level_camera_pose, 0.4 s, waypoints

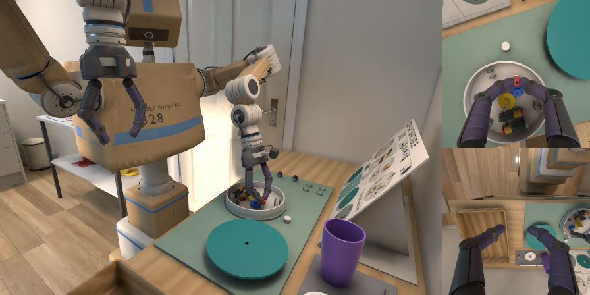R -189 115 423, 0 100 0, 61 0 79, 40, tips 0 -29 146, 0 28 146. L 120 348 593, 21 95 -25, -77 0 -64, 6, tips 0 13 146, 0 -10 146. Base. Camera 410, 0 32 95, 100 -1 0
R453529356500600500561500579040t500500500i500500500 L530587398521595475423500436006t500500500i500500500 B500500500

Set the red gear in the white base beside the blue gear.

L530589398521595475423500436000t500492497i500512495
